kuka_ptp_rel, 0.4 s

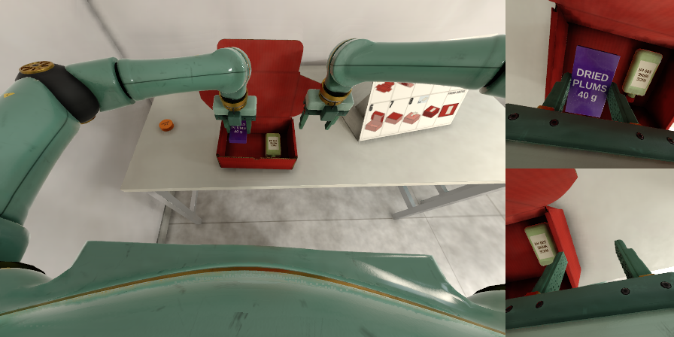R joints 104 37 -109 99 110 -83 86, 523 -179 132, 13 0 -99, 0 -100 0, 72. L joints 88 21 -91 93 106 -102 104, 509 62 119, 13 0 -99, 0 -100 0, 53. Torso joints 318. Base. Camera 139 3 535, 48 2 -88, 4 -100 0

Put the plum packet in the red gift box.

L: PTP_REL {A1 -5.34, A2 -0.83, A3 -0.92, A4 -2.95, A5 -6.81, A6 4.28, A7 -2.98}
L: GRIP(42.9)
